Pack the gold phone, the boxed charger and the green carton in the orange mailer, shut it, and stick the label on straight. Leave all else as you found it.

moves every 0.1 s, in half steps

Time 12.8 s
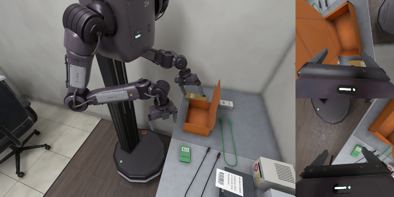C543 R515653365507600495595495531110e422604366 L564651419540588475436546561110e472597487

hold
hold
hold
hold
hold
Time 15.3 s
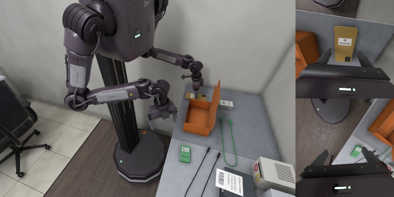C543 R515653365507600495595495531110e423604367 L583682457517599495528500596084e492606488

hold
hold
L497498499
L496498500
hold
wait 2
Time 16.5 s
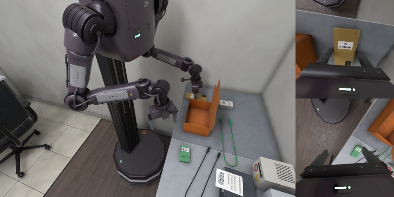C543 R515653365507600495595495531110e423604367 L583688457517598495528500596079e494606490

L496504500500500500496
L498498501
L498498501500500500496
hold
L498498501500500500496
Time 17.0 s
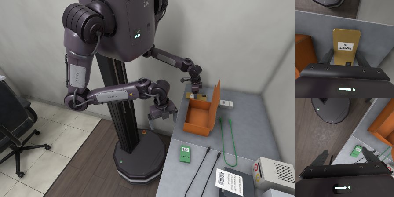C543 R515653365507600495595495531110e423604367 L583689457517598495528500596071e494606491

hold
L498498501500500500496
hold
L498496501
L497480499
L499464498
L497462499
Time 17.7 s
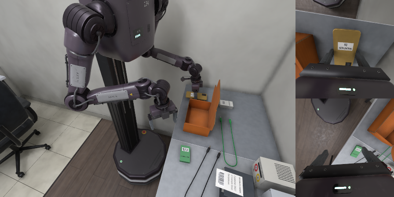C543 R515653365507600495595495531110e423604367 L583685457517598495528500596069e493606490

L498466501
L498478501
hold
hold
hold
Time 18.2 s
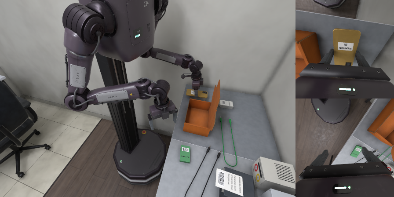C543 R515653365507600495595495531110e423604367 L583681457517598495528500596069e492606488

L494480487496484495500
L487460473491466491500
L481444461489452487500
L476438452489444487500
L474450439492438493500
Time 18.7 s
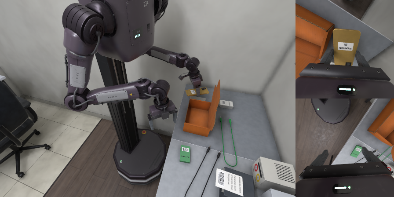C543 R515653365507600495595495531110e423604367 L578669447527596496489507599069e485602492

L475470427494436501500
L475488421495436509500
L475500417498436514500
L473502413500436513500
L475500412499436512500
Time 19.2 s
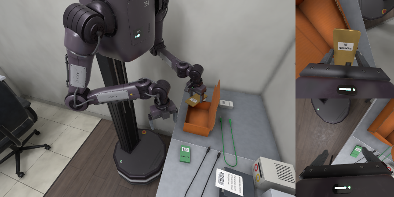C543 R516653365507600495595495531110e423604367 L573667427518598507438506578069e511606494

L478500410500434509500
L484504412502436508500
L495528422502448504500
L503556438503460501500
L506578466500478500500
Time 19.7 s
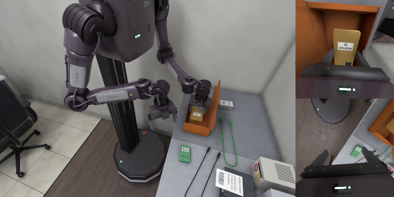C543 R515653365507600495595495531110e422604366 L571676404506598517406500534069e523609470

L502586490
L495568503e472502471
L495540504500502500510e488500486
L500520504e496498493
hold
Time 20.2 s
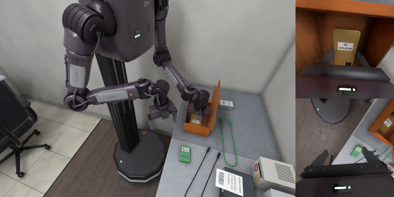C543 R515653365507600495595495531110e422604366 L571689404506598517406500533069e518609462

L501500502
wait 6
L499500503
hold
hold
L499498503
hold
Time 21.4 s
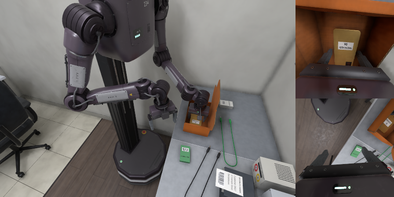C543 R515653365507600495595495531110e422604367 L571690404506598516406500533079e517609462

L499492503
L496464502
L495428504499502498486
L493398508497510499500
L489382519498524501500
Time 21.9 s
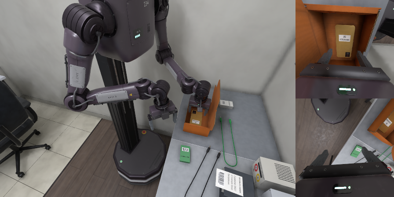C543 R515653365507600495595495531110e422604367 L570672405507599515408501539076e522609470

L485388546498544501500
L483400575496558500500
L489406590496562497500
L505410591497558495500
L548424584500552491500
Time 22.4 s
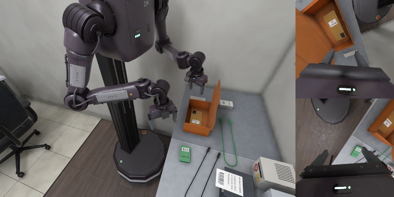C543 R515653365507600495595495531110e422604367 L569646426516599505439506579065e522604498

L592440573502548486500
L622456563503542483500
L634472555505538484500
L626508538507536492500
L611546521508536503500
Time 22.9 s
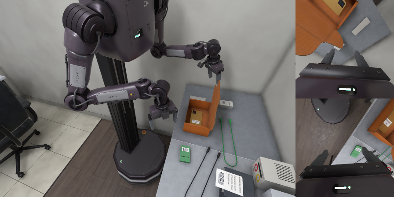C543 R515653365507600495595495531110e423604367 L602641439526597500474507596065e514608489

L589574503509536513500
L569588491509534518500
L561594488507536523500
L558592487505538524500
L554588487503538523500
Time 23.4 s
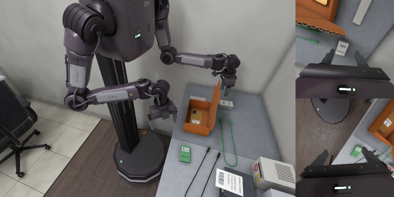C543 R515653365507600495595495531110e422604367 L621665437506600501507498600065e529608466

L547582488503536523500
L541568489501532520500
L533552490501524515500
L517532494500514509500
hold
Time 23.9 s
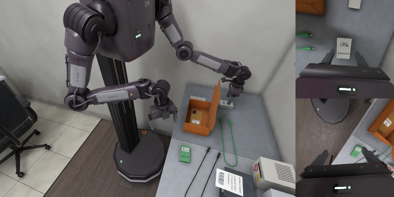C543 R515653365507600495595495531110e422604366 L630680435491600503529500596065e551597458

hold
L496496500
hold
hold
L499498498
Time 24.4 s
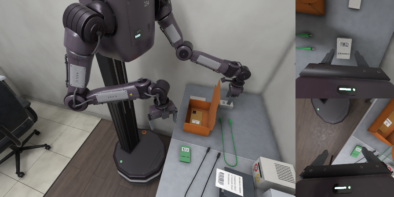C543 R515653365507600495595495531110e422604367 L630679435492600502529500596065e551597458

hold
hold
L494520496500498500500
L495542494500498500497
L497544495500498500500
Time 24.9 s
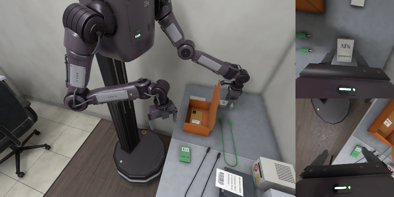C543 R515653365507600495595495531110e422604366 L629686434492600502528500596065e553595456

L499534498
L498520501
L496504502500500500497
hold
L496496502500500500497
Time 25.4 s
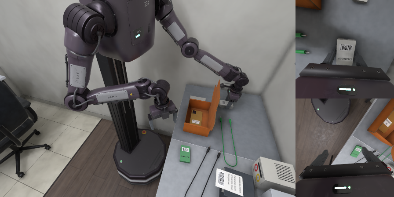C543 R515653365507600495595495531110e422604366 L630690434491600502528500596056e557592455

hold
L498496501500500500497
hold
L496498500499500498497
hold
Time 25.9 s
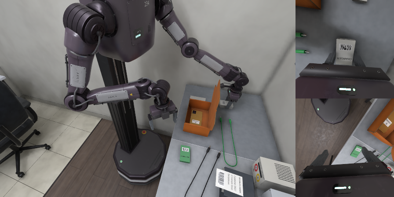C543 R515653365507600495595495531110e422604366 L630689434492600502528500596051e557592455

L494498501500500500497
hold
L498494501
L498480501
L498464501
L496460500
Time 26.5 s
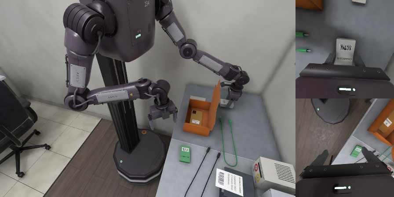C543 R515653365507600495595495531110e422604366 L630686434491600502528500596051e554594456

L496464500
L496478500
hold
hold
hold
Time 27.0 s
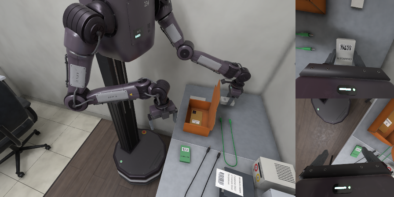C543 R515653365507600495595495531110e422604367 L630681434491600502528500596051e552596457

L489492523496512488500
L478486546495524476500
R495498503 L466480566493532468500
L462474577490538462500
L456472582491542460500
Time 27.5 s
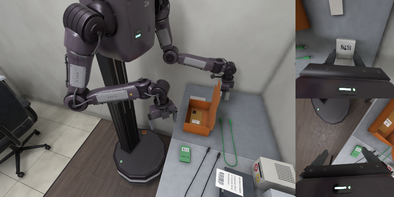C543 R515653365507600495595495531110e422604366 L624678447514599496549497587051e528608468

L450466580494546456500
L441464562501546462500
L430468525511540472500
L425472483517532485500
L420476450523526497500
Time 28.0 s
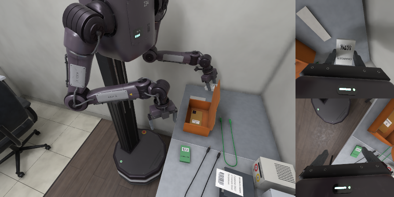C543 R515653365507600495595495531110e422604367 L607669457539592490575475562051e498608480

L416478430526522507500
L412476421526522516500
L406468422526526521500
L401460426522534523500
L399456431519544524500
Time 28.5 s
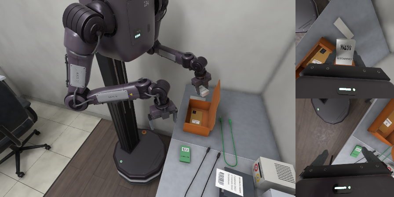C543 R515653365507600495595495531110e423604367 L582661437525597504591475534051e503604498

L403454434515554526500
R505510493498506501460 L425470434511560528500
R527532478495518503460 L468504435510562529500
R553556463493530504460 L510544439507556523500
R574576450489540505500 L537584448504544513500
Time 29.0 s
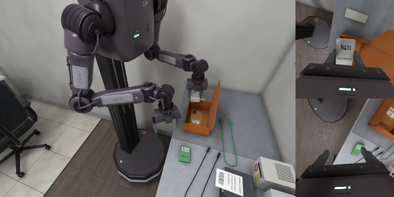C543 R519658362505600492598497522103e430607365 L567658421506600507599495485051e505609481

R583586446487544504468 L540604464503530505500
R579584448486544503500 L524606486501514502500
R566572457487538500500 L506588499
R548552465488530499500 L497556504
R527532478493520499500 L497528504499498498510
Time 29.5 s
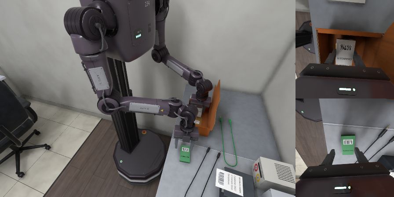C543 R540680348496598480599501484064e457609366 L574683415502600509594501467051e515610477

R511514490 L498512501
hold
R497498499499500498500
hold
hold
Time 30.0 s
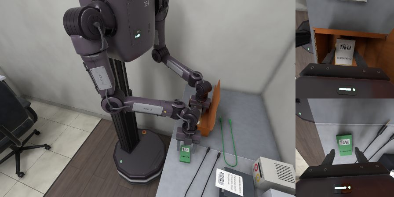C543 R542682346495597478597500477064e460609366 L574686415503600508594500467061e516610477

hold
hold
hold
R499516498500498500500 L496466500
R501532497500498500497 L494432505499500498500
R500534500 L495420521494494492500
